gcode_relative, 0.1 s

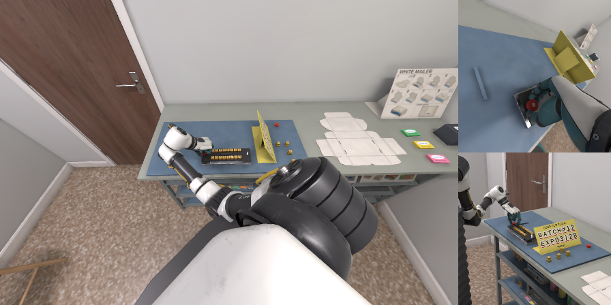R 465 -306 920, 1 0 -100, -14 -99 0, 22, tips 14 27 125, 24 64 125, 6 64 125, -10 42 56, -22 41 51. Base. Head -46 53. Camera 44 -56 1548, 42 -43 -80, -72 -70 0

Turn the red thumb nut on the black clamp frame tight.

G91 G1 X0.0 Y0.0 Z0.0 A0.0 B0.0 C0.0 S27.2
M100 (index) 0.2 1.5 0.0
M100 (middle) 0.0 1.4 0.0
